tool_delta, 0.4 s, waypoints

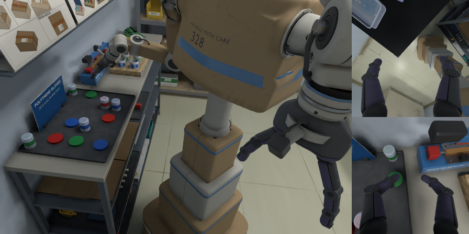R -369 615 1108, -61 77 17, 27 0 96, 49, tips 0 -33 146, 0 32 147. L 184 303 232, 0 100 0, -63 0 78, 126, tips 0 75 146, 0 -74 147. Base. Camera 722, 4 62 79, 100 -6 0

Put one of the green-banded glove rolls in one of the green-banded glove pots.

R543435551514500485500t500499500i500500500 L501500500 B500500500
